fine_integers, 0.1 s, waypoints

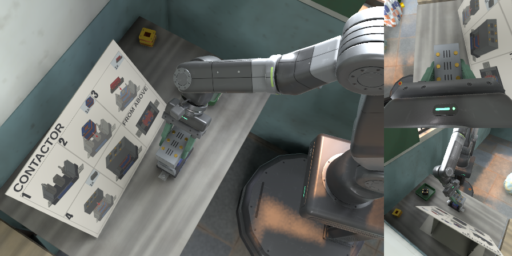R 571 85 108, 17 63 -76, 97 -25 0, 55. Camera 480 356 982, 7 -36 -93, -96 -27 4
57125,8487,10759,-20563,-15914,-7682,5540

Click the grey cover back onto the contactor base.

57201,8441,6969,-20634,-15939,-7554,4434
